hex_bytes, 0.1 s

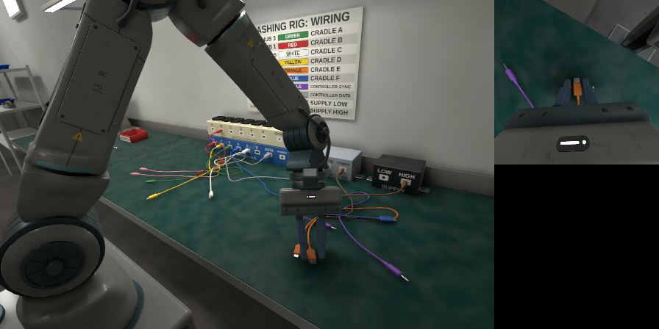R 92 361 386, -3 91 -42, -100 0 7, 23. Base. Camera 382, -4 40 92, 100 9 0

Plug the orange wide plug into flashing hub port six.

7F47FF81B800800800CB4800800800
